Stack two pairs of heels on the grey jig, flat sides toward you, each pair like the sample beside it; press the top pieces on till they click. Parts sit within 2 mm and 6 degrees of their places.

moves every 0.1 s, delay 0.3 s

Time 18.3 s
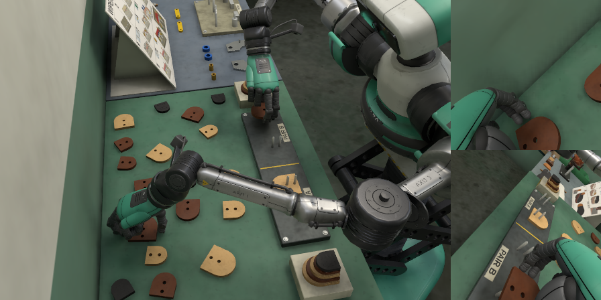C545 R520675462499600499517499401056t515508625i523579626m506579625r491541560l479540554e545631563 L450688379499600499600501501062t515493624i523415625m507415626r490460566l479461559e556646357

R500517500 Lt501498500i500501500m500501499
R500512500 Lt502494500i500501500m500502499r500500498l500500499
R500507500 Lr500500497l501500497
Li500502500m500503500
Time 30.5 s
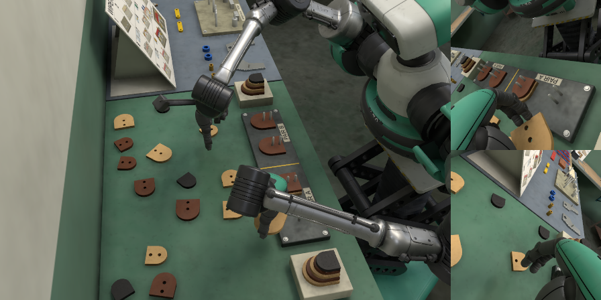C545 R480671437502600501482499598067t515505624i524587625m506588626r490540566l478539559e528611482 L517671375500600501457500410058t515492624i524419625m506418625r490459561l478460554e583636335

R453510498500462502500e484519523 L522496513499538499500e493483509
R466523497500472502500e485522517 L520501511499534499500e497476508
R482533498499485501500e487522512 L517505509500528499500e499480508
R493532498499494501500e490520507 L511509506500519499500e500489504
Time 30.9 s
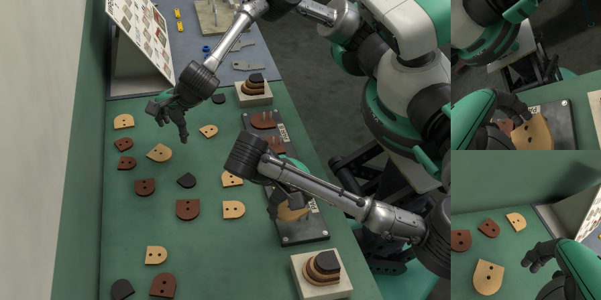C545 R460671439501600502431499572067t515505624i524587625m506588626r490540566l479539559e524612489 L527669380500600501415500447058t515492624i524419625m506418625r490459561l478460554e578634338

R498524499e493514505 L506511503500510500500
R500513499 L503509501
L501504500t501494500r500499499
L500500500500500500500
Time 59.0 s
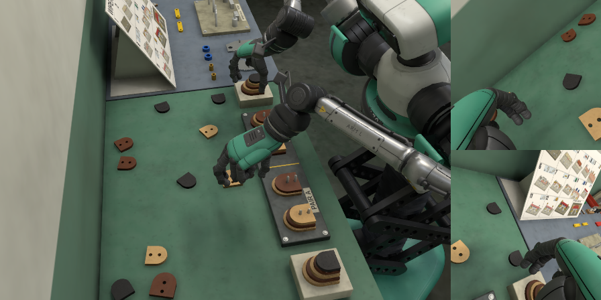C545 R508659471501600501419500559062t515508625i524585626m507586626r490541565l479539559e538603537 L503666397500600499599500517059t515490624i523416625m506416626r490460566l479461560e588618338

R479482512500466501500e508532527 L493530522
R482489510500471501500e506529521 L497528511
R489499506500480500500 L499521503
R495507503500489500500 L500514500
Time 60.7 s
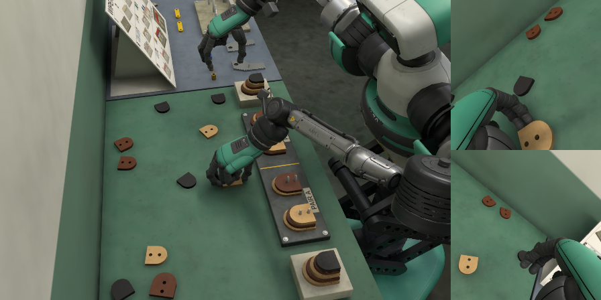C545 R493649479500600501402500482062t515508625i524585626m507586626r490540566l479539559e544626561 L498688414499600500599501517045t515484625i523424625m506424626r490460566l479461560e570622349

Lm500503499r500500497l501500497
Lt501494500i500502500l501500497
Lt501494500r500500497l500500498
hold
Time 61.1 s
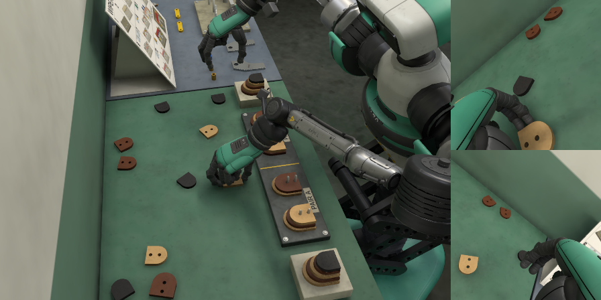C545 R493649479500600501402501482062t515508625i524585626m507586626r490540566l479539559e543626561 L498689414499600500599501517044t515484624i524425625m506425625r490460565l478461558e570622349

Lr500499498l500499498
hold
hold
Rt500498500i499503500m499495498 Lr499499499
Rt500492501i496510501m498481489
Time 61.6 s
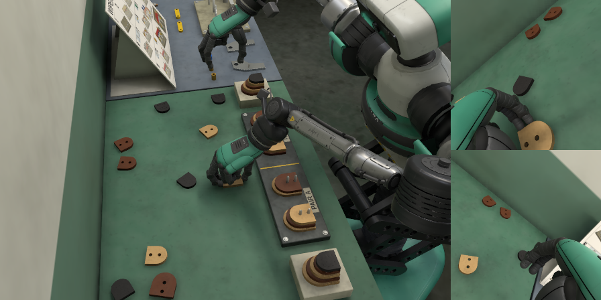C545 R494649479500600501402500482062t515508625i524585626m507586626r490540566l479539559e543626561 L498689414499600500599501517044t515484624i524425626m506425625r490459561l479460555e570622349

Rt500485500i494516500m499463470
Rt500483498i494516498m501466456
Ri495509497m502482464
hold
Rm500499494
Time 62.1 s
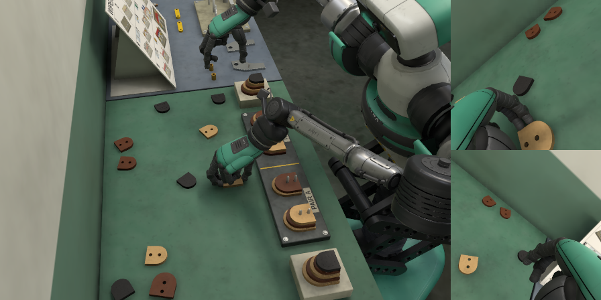C545 R494649479500600501402500482065t515499625i520597626m505562612r490540566l479539559e543626561 L498689414499600500599501517044t515484624i524425626m506425625r490458560l479460554e570622349

hold
hold
hold
hold
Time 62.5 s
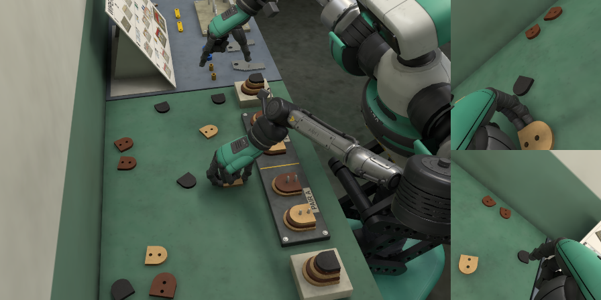C545 R494649479500600501402500482071t515488623i515606623m506543575r490540566l479539559e543626561 L498689414499600500599501517044t515484624i524425626m506425625r490458560l479460554e570622349

hold
R493503496500502500500t500507501i500491502 L500498500
R485506491500505499500t500513501i500485502 L501491500499499500500
R474511484500510499500t500514500i500483496 L503479499500495500500
R466515478500514499500t500512494i500488491 L508471498500489500500e506484503
R457520472500517499500t500512487i500493490 L517471496500479500500e504480509
R451522469500519498500i500497492 L525477496500469500500e501478514
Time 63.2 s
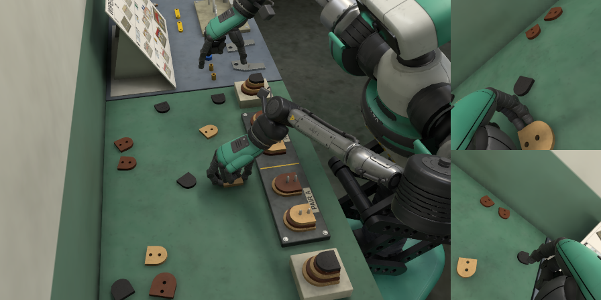C545 R491650477501600501401501486060t515495624i515596625m506543575r490540566l479539559e541625559 L498687414500600500598500518044t515483625i524425626m506425625r490458560l479460554e570622349

R447524468500521498500t500503494i500497493 L530484495500461500500e497480518
R447524467499521499500t500503497i500499500m500500499 L531487494500457500500e494482521
R447524467499521499500t500505497i500497501m500500497r500501498l500500498 L533490493500456499500e493486520
R448524468499520499500t500501498i500499499m500501500r500500501l500500501 L533490494500456499500e497481522
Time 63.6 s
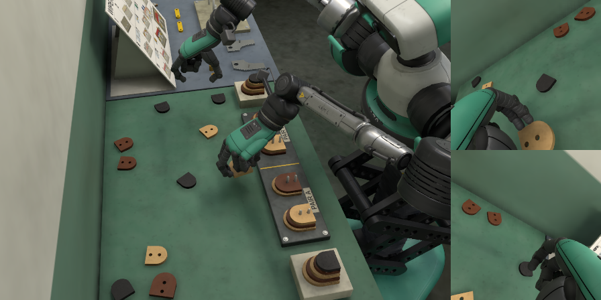C545 R471659465505600501401505512035t516512612i516582613m506543575r490540566l479539559e526620537 L506676413499600500586501551044t515483625i524425626m506425625r490458560l479460554e571612354

R452525470499519500500m500500501r500500501l500500501 L531491494500458499500e501478522
R457526473499517500500 L529491494499461499500e504480519
R465530479499514500500 L527495494500464499500e506481517
R475536484499510501500 L525500495500466499500e505486513
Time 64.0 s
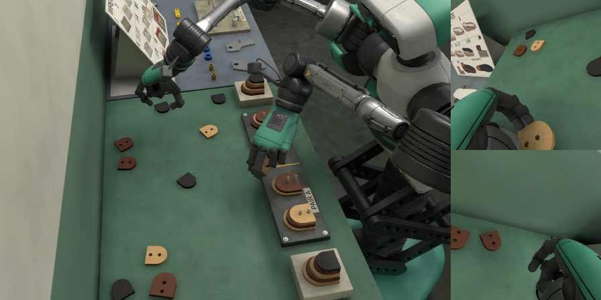C545 R452668454508600499408508537031t516516609i516579612m506543573r490540565l479539559e519622516 L517672410499600500547501588044t515483625i524425626m506425625r490458560l479460554e570607360

R485532491500506501500 L520505496500473500500
R494526496500503501500 L513512498500484499500
R498515499 L505511499500493499500
hold
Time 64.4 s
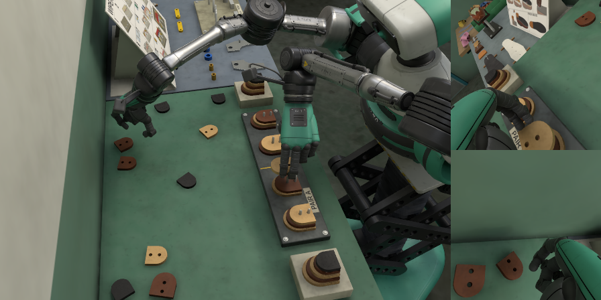C545 R437680444509600496417509555033t516514610i516580611m506543574r490540566l479539560e516631492 L528670408499600499497501600044t515483625i524425626m506425625r490458560l479460554e572599366

hold
hold
L501500500
hold
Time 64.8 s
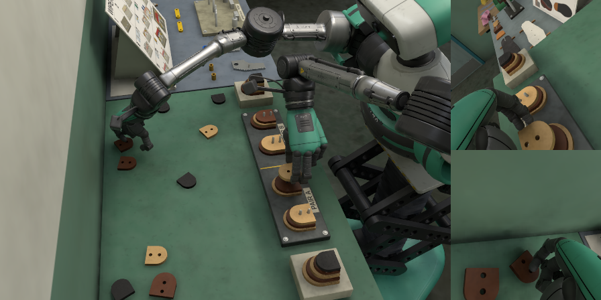C545 R436688443508600496418509557033t516514610i516580611m506543574r490540566l479539560e516636489 L532673407499600499482501598044t515483625i524425626m506425625r490458560l479460554e571600367

hold
R500501500 L501502500499499501500
R500503500 L501505499
R500505500 L501507499499500501500
R501504500 L500508500
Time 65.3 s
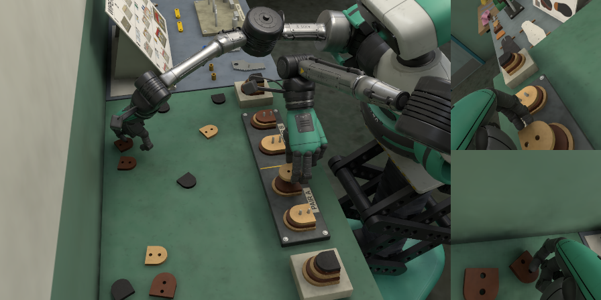C545 R435688443508600496418509557033t516514610i516580611m506543574r490540566l479539560e516635489 L532673407499600499482501598044t515483625i524425626m506425625r490458560l479460554e571600367

R506502501 L500511500
R513502502 L500513500
R518501503 L500510500
R521501504 L500506500
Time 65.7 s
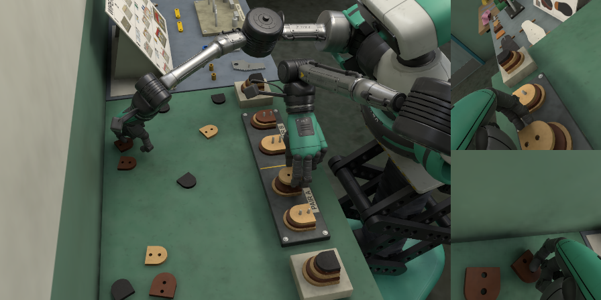C545 R436689443507600496418508557033t516514610i516580610m506543574r490540566l479539560e516636489 L532677407498600497481502598044t515483625i524425626m506425625r490458560l479460554e570601367

R522501504i499501500
R521501504
R519501503
R514499503500501499500
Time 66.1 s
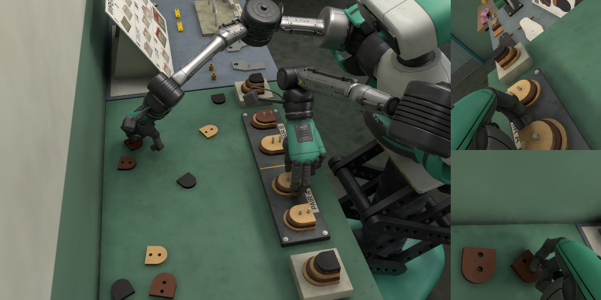C545 R444689445507600496418508557033t516514610i515580610m506543574r490540566l479539560e515632499 L532680407498600497481502598044t515483625i524425626m506425625r490458560l479460554e569602367

R505494503500504500500
R495490504501508501500
R485493506503516503500
R480500508504521504500i500499500
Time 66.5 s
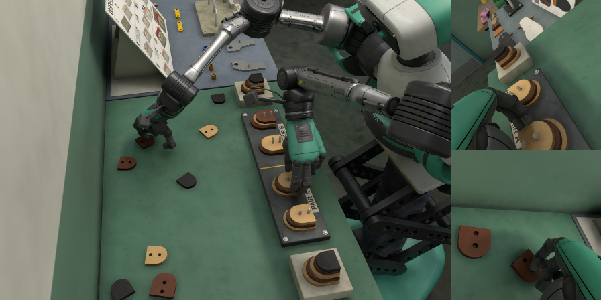C545 R449689446507600496419508558033t516514610i515581610m506543574r490540566l479539560e515631503 L532680407498600497481502598044t515483625i524425626m506425625r490458560l479460554e569602367

R483505507504518503500
R489505505503512502500
R495503502502506502500
R499500501
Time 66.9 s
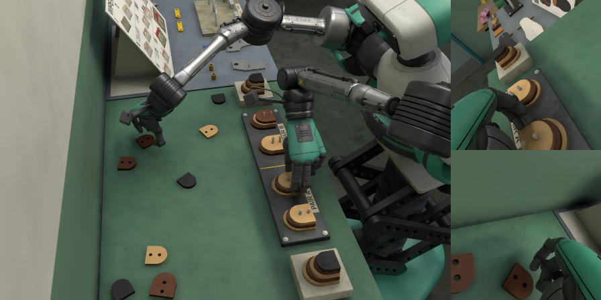C545 R443687449502600499434502575033t516514610i515580610m506543574r490540566l479539560e515632496 L532680407498600497481502598044t515483625i524425626m506425625r490458560l479460554e569602367

hold
hold
R501505500t501503497i501497497
R501511500t501504497i501495497
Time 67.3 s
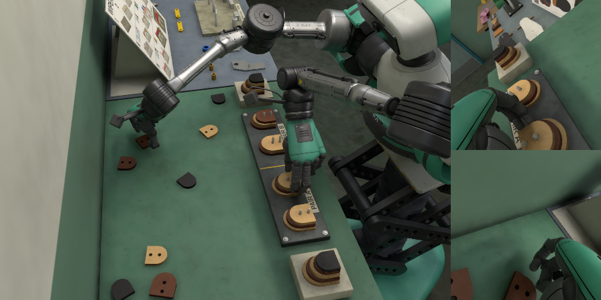C545 R441688450500600501440499580033t516514610i515580610m506543574r490540566l479539560e516634490 L532680407498600497481502598044t515483625i524425626m506425625r490458560l479460554e569602367

R501512500t501504497
R500508501t500505499i500495500
R500504501t500505500i500495500
Ri500495500
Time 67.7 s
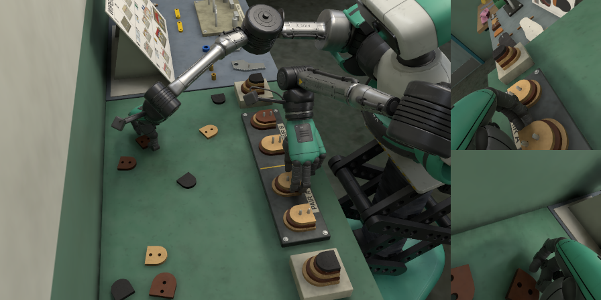C545 R441691450500600501440499580028t516517607i516576607m506543574r490540566l479539560e516635491 L532680407498600497481502598044t515483625i524425626m506425625r490458560l479460554e569602367

Rt500499500i500499500
Rt500502499i500497499m500500497r500500497l500500498
Rl501500497
Rt500504499i500496499m500500497r500500497
R500501499m500500497r500500497l501501497
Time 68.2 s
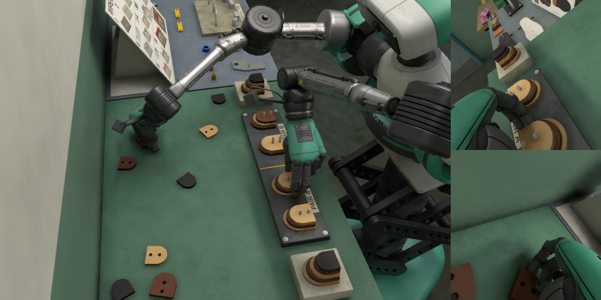C545 R441692450500600501440499580024t516519607i517573607m506543574r490540566l479539560e516636491 L532680407498600497481502598044t515483625i524425626m506425625r490458560l479460554e569602367

Rm500500497r500500497
Rm500500497r500500497l500500498
Rm500500497r500500497l500500498 Lt499496500m500502500
Rm500500497r500501498 Lt500499500i500501500m500501500
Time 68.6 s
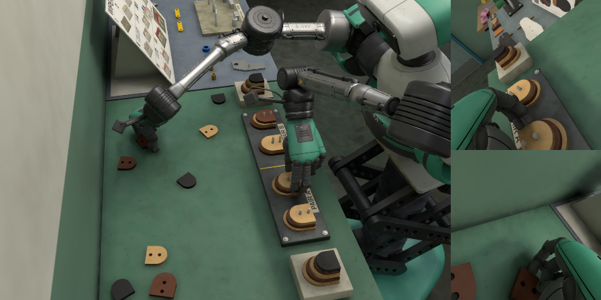C545 R441693450500600501440499580022t516521606i517573607m506543570r490540562l479540556e515636491 L532680407498600497481502598044t515483625i524425626m506425625r490458560l479460554e569602367

Rm500501498l500501499 L500498500t500501500i500499500m500499500
Rr499502499 L500492500t500501500i500498500
Rt501502500r499501500 L499485499500501500500t500502500i500498500m500498500
Rm500500501 L491477492500507500500t500504500i500495500m500495500r500500501l500500501
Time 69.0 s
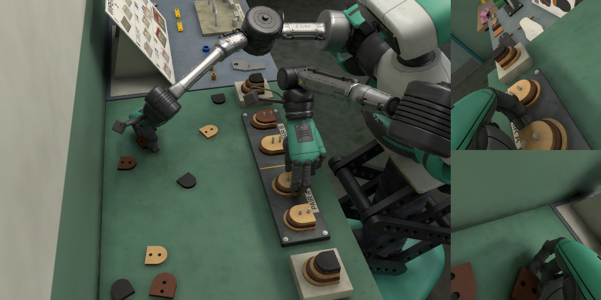C545 R441693450500600501440499580022t516521606i517573607m506544566r491541559l479540553e516636491 L532680407498600497481502598045t515484625i524425626m506425626r490458560l479460554e569602367

Ri500497500 L481474483500516499500t500506500i500493500m500493500r500500502l500501502
L467480471500526499500t500504500l501502503e517501478
R500500500 L458490462500534500500r500500502l501501503e519508471
R500495500 L453498457500538500500r500500502e519514467
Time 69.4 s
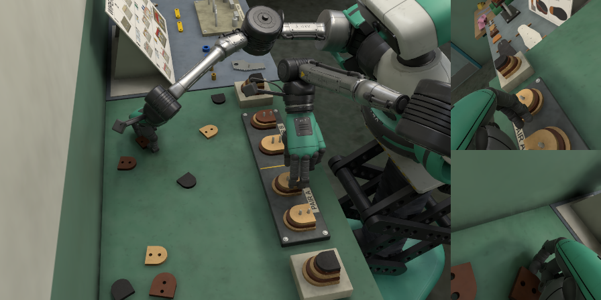C545 R441693450500600501440499580023t517521606i517573607m506544566r490542559l479541553e516636491 L530673405498600498488502599052t515487625i524420626m506421626r490458561l478460555e571601366

R501487499 L452501456499539500500r500500502e519519466
R507477498499503500500 L452502457499539501500l500500501e516529464
R517473498500507500500 L452503457499539501500r500501501l500500501e514534465
R533475495500516500500 L452503456500539501500r500501501e513529473
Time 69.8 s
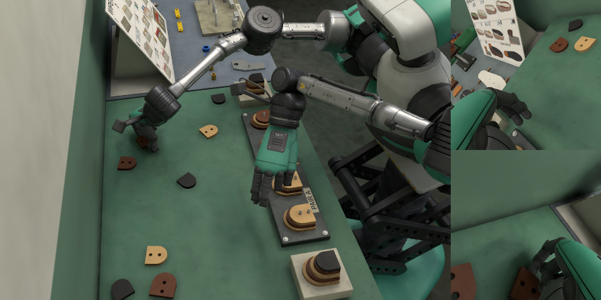C545 R441691450500600501440499580023t517521607i517573608m506544566r490542559l479541553e515636491 L512670389499600500536501593059t515490625i524416626m506417625r490459564l479461558e578604355

R548482492500524500500r500500501l500500501 L452503457500539501500
R557490490500530499500m500500501e504489495 L453504457500539501500r500501501
R559493488500533499500e507484489 L452504458500539501500
R558496486500534499500t499502499e510479485 L454507459500537502500
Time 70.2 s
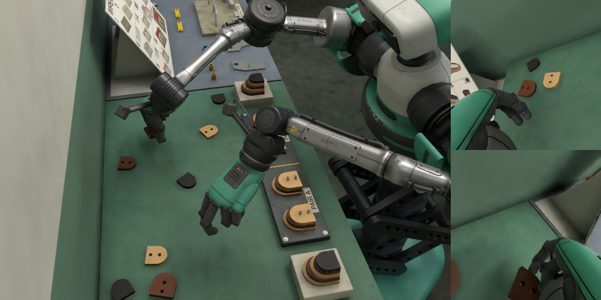C545 R451682448499600500454499589023t517521607i516573608m506544566r490542559l478541553e517630492 L492671372500600500580500560059t515490625i524416626m506417625r490459565l479461559e584615342

R555496485500534499500e514477482 L457510462500535502500
R552497484500535499500e515478479 L466520470500528502500
R551496482500537499500e513484483 L475528480500519502500
R549496480500539498500e509492487 L486529490500510502500
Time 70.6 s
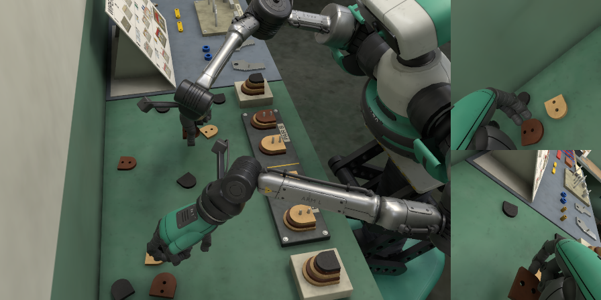C545 R475679443498600500498500600023t517521606i517573608m506544567r490542560l478541554e519624489 L473673355501600500599499510059t515490625i524416626m506417625r490460566l479461559e581625339

R547495479500540498500 L494522497
R544496478500541499500 L499512500500501501500
R542497476499542499500
R539496474499543499500
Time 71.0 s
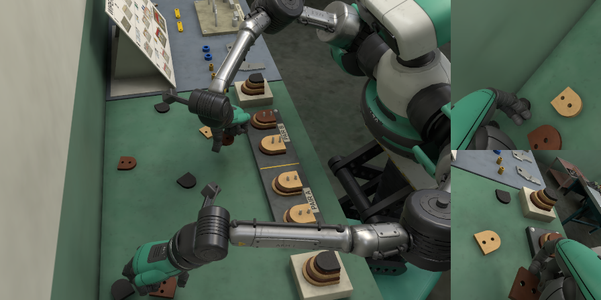C545 R495677435499600501548500587023t516521606i516573608m506544567r490542560l478541554e524616482 L464683347500600500599500486059t515490625i524416626m506417625r490460566l479461559e572634342

R536496473499544499500e502491507 L500500501
R533496471499545499500e499494511
R531495469499545499500e498495516
R528495468499546499500
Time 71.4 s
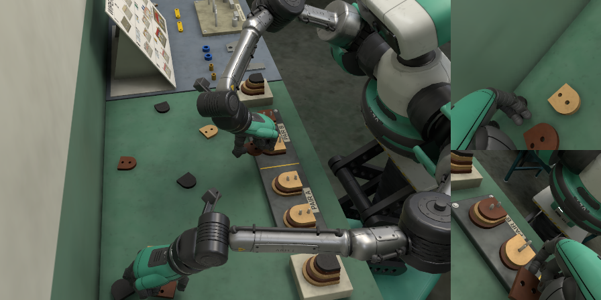C545 R512676425498600501589501545023t516521606i516573608m506544567r490542560l478541554e525615483 L464685347499600500599501485059t515490625i524416626m506417625r490460566l479461559e572636342

R525495467499547500500
R522496465498548500500
R519496463498549500500e506486513
R516497462498550500500e508486509
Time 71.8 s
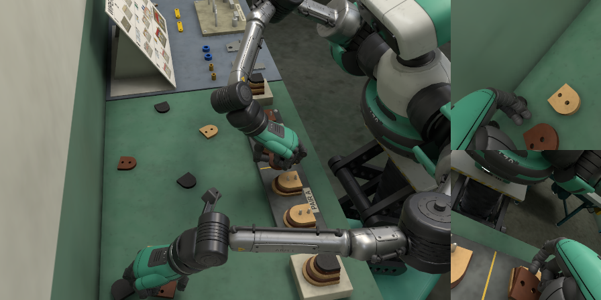C545 R524674412499600502598501483023t516521606i516573608m506544567r490542560l478541554e525612487 L464685347499600500599501485059t515490625i524416626m506417625r490460566l479461559e572636342

R513497461498551500500e512483502
R511500463498546500500e518480494
R508504467498540500500e525477484
R505511477498528500500
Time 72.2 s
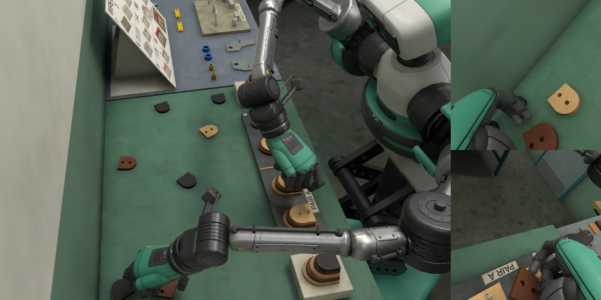C545 R531673397499600502564502423023t516521606i516573608m506544567r490542560l478541554e529605491 L464685347499600500599501485059t515490625i524416626m506417625r490460566l479461559e572636342

R502513486498517500500
R500510494499508500500
hold
R500500500
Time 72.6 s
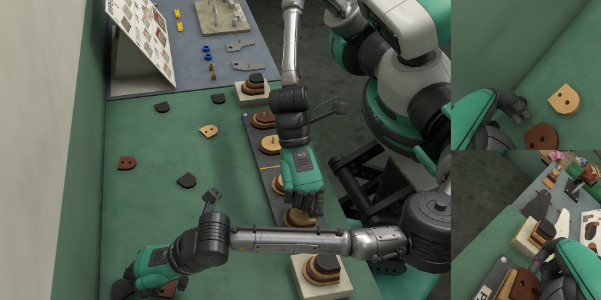C545 R534677385501600501518501402023t516521606i516573608m506544567r490542560l478541554e538597484 L464685347499600500599501485059t515490625i524416626m506417625r490460566l479461559e572636342

hold
hold
hold
R500501500499500501500 L500504500t500497500i500504500m500505500
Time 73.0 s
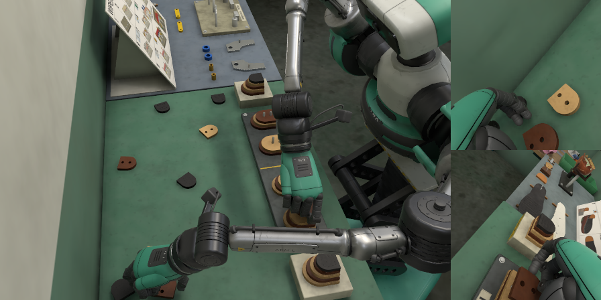C545 R534678384501600501516500401023t516521606i516573608m506544567r490542560l478541554e539597484 L464685347499600500599501485059t515490625i524416626m506417625r490460566l479461559e572636342

R500502500498500501500 L501509500500501500500t500496500
R500504499 L501510501t500496500i500505500m500505500
R500506499499500500500 L500508500t500496500i500505500m500505500
R500507500 L500505500t500496500i500505500m500505500
R500507501 L500505500i500506500m500505500
